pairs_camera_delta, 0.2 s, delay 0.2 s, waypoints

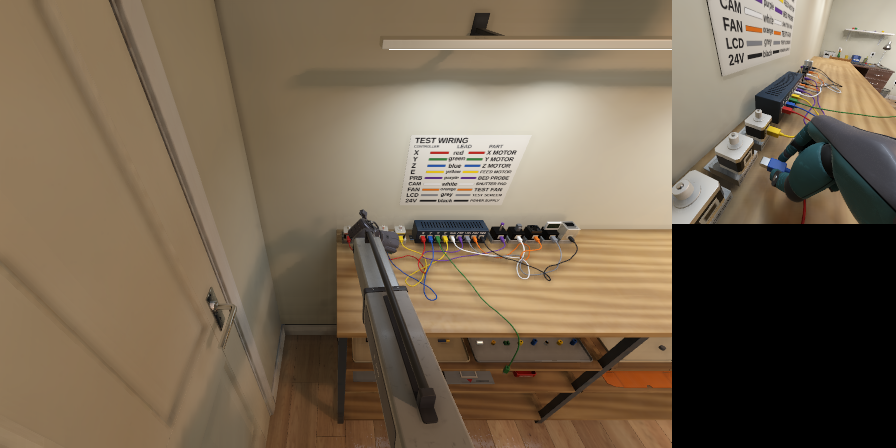R 192 77 1166, -1 34 94, 100 -2 2, 0, tips 17 36 122, 16 63 122, 7 33 72, -8 29 65, -17 31 58. Base. Camera 1704, 0 -77 -64

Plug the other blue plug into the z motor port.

position x=+8 y=+15 z=-26 rotation rx=-0.1 ry=-0.2 rz=+0.1 grip=+1 thumb thumb_x=+1 thumb_y=+8 thumb_z=-3 index index_x=+1 index_y=-9 index_z=-2 middle middle_x=+0 middle_y=+0 middle_z=+1 ring ring_x=-1 ring_y=+1 ring_z=-1 little little_x=+1 little_y=+0 little_z=+1 | base forward=+0 left=+1 turn_left=+0.0
